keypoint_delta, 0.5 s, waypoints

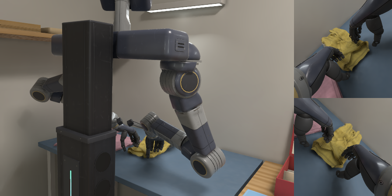R 34 453 1171, -6 99 15, 33 -12 94, 56, tips 15 11 124, 21 82 125, 4 82 125, -13 83 122, -28 85 110. L -67 453 1237, 15 99 0, -81 12 -57, 56, tips 15 -12 124, 21 -82 125, 4 -82 125, -13 -82 121, -28 -85 109. Base. Camera 484, 1 16 99, 100 -4 0

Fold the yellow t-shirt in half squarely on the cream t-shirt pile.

R500508505499501499504498506t500500500i500500500m500500500l500500500 L501508503498500495503500504t500500500i500500500m500500500r500500500l500500500
